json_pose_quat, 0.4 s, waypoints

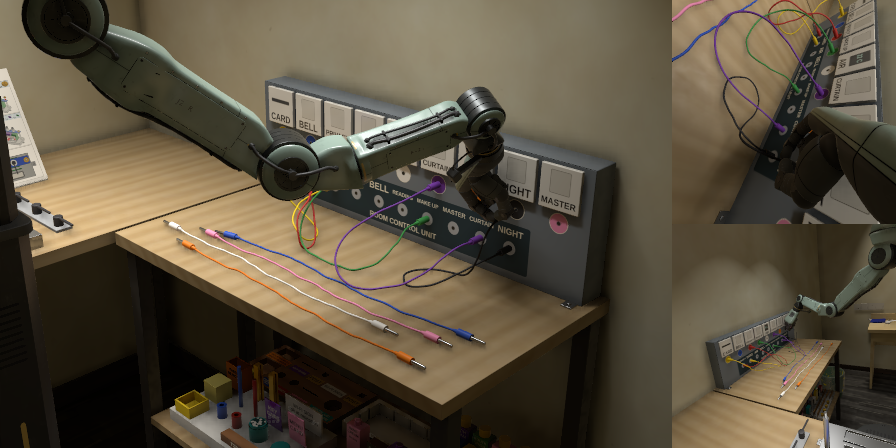R 776 -259 945, 41 -39 -83, 28 91 -29, 0, tips 21 48 128, 25 66 132, 8 54 77, -14 51 68. Camera -502 -1263 1620, 60 70 -39, 76 -66 0
{"arm": {"position": [0.776, -0.259, 0.945], "rotation": [0.233, 0.105, 0.950, -0.178], "gripper": 0.000, "thumb": [0.021, 0.048, 0.128], "index": [0.025, 0.066, 0.132], "middle": [0.008, 0.054, 0.077], "ring": [-0.014, 0.051, 0.068]}}

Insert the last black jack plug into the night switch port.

{"arm": {"position": [0.793, -0.259, 0.946], "rotation": [0.327, 0.099, 0.923, -0.175], "thumb": [0.024, 0.058, 0.123], "index": [0.027, 0.054, 0.125], "middle": [0.008, 0.053, 0.078], "ring": [-0.014, 0.051, 0.070]}}
